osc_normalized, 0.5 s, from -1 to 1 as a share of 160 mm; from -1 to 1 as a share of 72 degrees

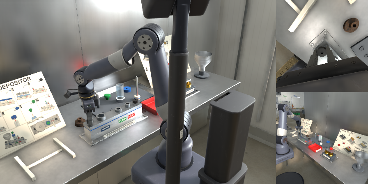R 411 192 999, 0 0 -100, 91 -41 0, 29. Base. Camera -495 692 1647, 67 -59 -45, -67 -74 -2

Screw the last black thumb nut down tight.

[0.000, 0.000, 0.000, -0.001, -0.002, -0.249, 0.20, 0.000, 0.000, 0.000]
